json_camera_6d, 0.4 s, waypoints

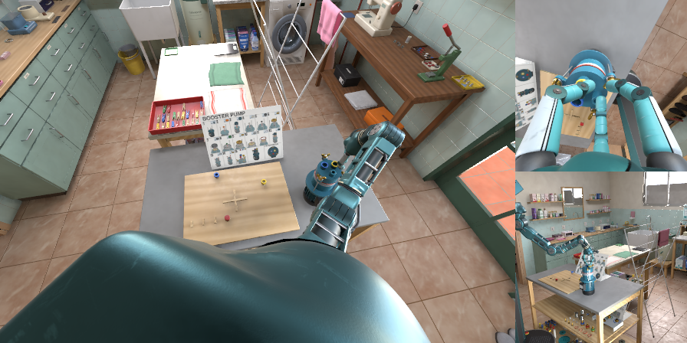R 345 -28 759, 0 54 84, -1 84 -54, 21, tips 0 -20 153, 15 9 154, -17 10 153. Base. Head 34 57. Camera 935, 0 -54 -84
{"arm": {"position": [0.345, -0.028, 0.759], "rotation": [1.000, 0.008, -0.007, -0.011, 0.841, -0.540], "gripper": 0.021, "thumb": [0.000, -0.020, 0.153], "index": [0.015, 0.009, 0.154], "middle": [-0.017, 0.010, 0.153]}, "base": [0.000, 0.000, 0.000], "head": [0.600, 0.999]}

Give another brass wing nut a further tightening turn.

{"arm": {"position": [0.317, -0.068, 0.767], "rotation": [0.937, -0.292, 0.193, 0.350, 0.789, -0.505], "gripper": 0.023, "thumb": [0.000, -0.021, 0.153], "index": [0.016, 0.010, 0.153], "middle": [-0.017, 0.010, 0.152]}, "base": [0.000, 0.000, 0.000], "head": [0.599, 0.999]}
